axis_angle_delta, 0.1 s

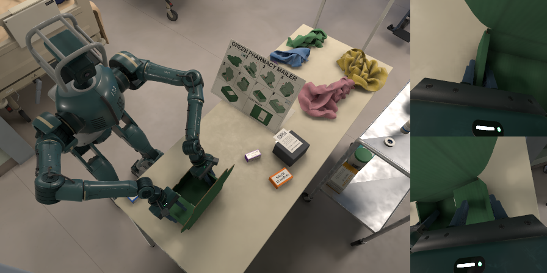R 614 -149 81, 54 15 -83, -8 -97 -22, 48. L 629 66 22, 55 -4 -83, -6 -100 1, 18. Base. Camera 909 -385 1248, -31 43 -85, 81 58 0

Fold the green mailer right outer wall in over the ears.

right position: 0.1 0.8 -1.0; rotation: -0.99 0.14 0.02 4.3; gripper: 4.5
left position: 0.0 0.0 -1.6; rotation: 0.32 -0.92 0.25 1.2
